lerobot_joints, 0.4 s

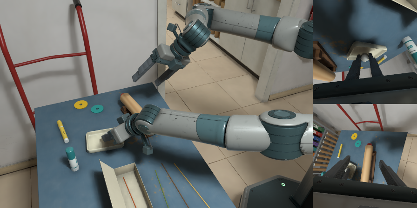R joints 84 63 -73 124 -127 103 139, 621 -426 994, 53 -36 -77, -85 -18 -50, 100. L joints 86 -21 -112 29 -62 30 -23, 803 -333 856, 40 -61 -68, 88 46 10, 26. Torso joints 627. Camera 885 358 1544, -28 -73 -63, -93 36 -1
{"right_j1.pos": 84.3, "right_j2.pos": 62.5, "right_j3.pos": -73.4, "right_j4.pos": 124.3, "right_j5.pos": -126.6, "right_j6.pos": 102.6, "right_j7.pos": 138.9, "right_grip.pos": 78, "left_j1.pos": 86.2, "left_j2.pos": -21.1, "left_j3.pos": -112.1, "left_j4.pos": 29.5, "left_j5.pos": -62.5, "left_j6.pos": 30.4, "left_j7.pos": -22.9, "left_grip.pos": 20, "t1.pos": 626.8}

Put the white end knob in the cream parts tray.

{"right_j1.pos": 84.3, "right_j2.pos": 62.5, "right_j3.pos": -73.4, "right_j4.pos": 124.3, "right_j5.pos": -126.6, "right_j6.pos": 102.5, "right_j7.pos": 138.9, "right_grip.pos": 78, "left_j1.pos": 84.6, "left_j2.pos": -21.8, "left_j3.pos": -111.6, "left_j4.pos": 27.3, "left_j5.pos": -62.3, "left_j6.pos": 30.4, "left_j7.pos": -24.9, "left_grip.pos": 13, "t1.pos": 626.8}
